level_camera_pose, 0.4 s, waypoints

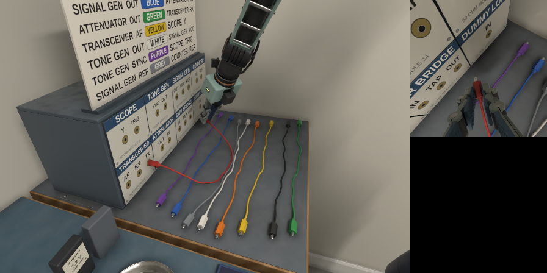R -2 369 746, -28 86 43, 83 -1 56, 14. Camera 440, -1 51 86, 100 3 0
R500592436472586543583499556014

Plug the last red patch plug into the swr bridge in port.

R496592423457586528553499585000
